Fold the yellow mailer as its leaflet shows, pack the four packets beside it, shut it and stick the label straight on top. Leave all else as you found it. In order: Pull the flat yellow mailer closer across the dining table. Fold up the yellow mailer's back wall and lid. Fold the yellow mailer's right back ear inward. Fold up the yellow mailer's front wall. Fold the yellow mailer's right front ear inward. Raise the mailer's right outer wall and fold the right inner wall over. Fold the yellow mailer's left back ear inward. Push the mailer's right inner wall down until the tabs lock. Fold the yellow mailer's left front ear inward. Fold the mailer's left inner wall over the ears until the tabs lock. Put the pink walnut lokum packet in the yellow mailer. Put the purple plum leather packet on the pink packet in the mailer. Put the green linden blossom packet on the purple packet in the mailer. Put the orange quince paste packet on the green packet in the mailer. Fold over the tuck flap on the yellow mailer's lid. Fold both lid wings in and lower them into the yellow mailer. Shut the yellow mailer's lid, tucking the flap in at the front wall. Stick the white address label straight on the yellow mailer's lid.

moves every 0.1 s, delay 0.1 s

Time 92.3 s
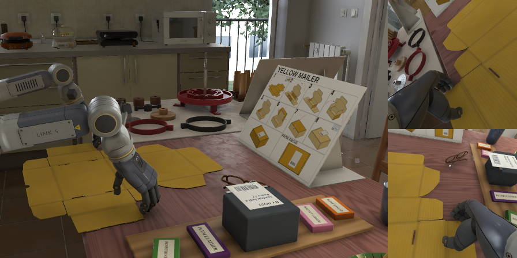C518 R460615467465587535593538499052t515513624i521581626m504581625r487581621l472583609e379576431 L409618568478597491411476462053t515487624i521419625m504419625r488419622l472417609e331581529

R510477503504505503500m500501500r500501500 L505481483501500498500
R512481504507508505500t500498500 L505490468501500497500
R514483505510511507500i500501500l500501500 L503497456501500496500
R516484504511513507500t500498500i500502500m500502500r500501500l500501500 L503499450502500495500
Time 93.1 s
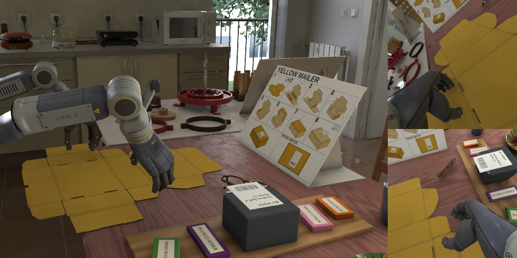C518 R472600472467569564582555484058t515511624i521583626m504583625r487583622l472586609e391567436 L413612536489599495409488460053t515487624i521420625m504419625r488419622l472417609e322585518

R514489505511514505500t500499500m500501500 L502500453502499496500
R514488505511515505500t500498500i500502500m500502500r500502500l500501500 L502501455502499495500
R513488506511515505500r500501500 L502501458501500496500
R513488507510515505500t500498500i500502500m500502500r500502500 L501501461501500497500
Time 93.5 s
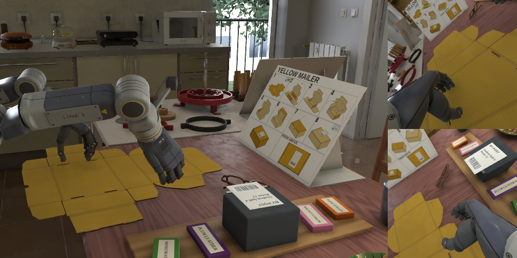C518 R480594475478554581573564477061t515509624i521584626m504585625r487585622l473587609e394564437 L415612516495600498409495459053t515487624i521420625m504419625r488419622l472417609e319585515

R512489507510515505500r500501500 L501500467501500497500
R512490506510515504500t500498500i500502500m500502500r500502500l500499501 L501500473501500497500
R511490505510515503500 L500500483
R510491505509514503500t500498500i500502500m500502500r500502500l500503500 L500500491500500499500
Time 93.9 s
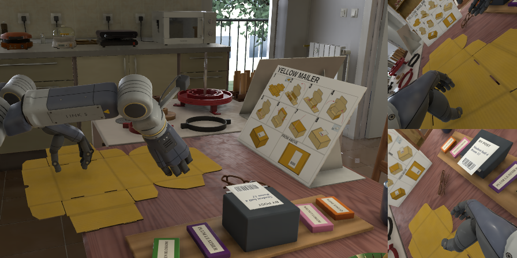C518 R486589479495540592562573472064t515507624i521586626m504587625r487587622l473588609e393563440 L416613502499600500409499459053t515487624i521420625m504419625r488419622l472417609e320585514

R507494505506510503500e499496508
R504495503503506501500
R501497502502503500500
hold
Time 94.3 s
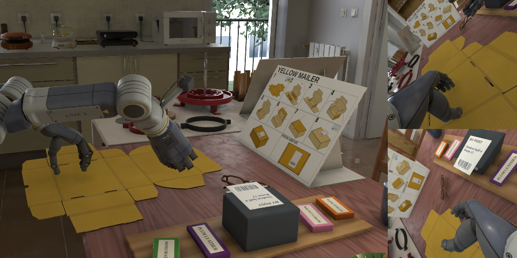C518 R490586480506532595556577470067t515506624i521588626m504588625r487588622l473589609e393562442 L416613501500600500409500459053t515487624i521420625m504419625r488419622l472417609e320585514

R499500499500500500500
R499499499
R500501501
R505511508 L498503500502500497500
